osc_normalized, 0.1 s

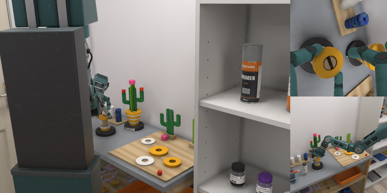R 686 63 114, 55 -22 -81, 5 -96 29, 60, tips 0 -43 152, 25 14 149, -37 21 152. Base. Camera -955 -389 724, 94 14 -30, 13 -99 -3

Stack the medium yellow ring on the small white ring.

[0.003, -0.002, -0.081, 0.000, 0.000, 0.000, 0.39, 0.000, 0.000, 0.000, 0.000, 0.000, 0.000, 0.000, 0.000, 0.000, 0.000, 0.000, 0.000]
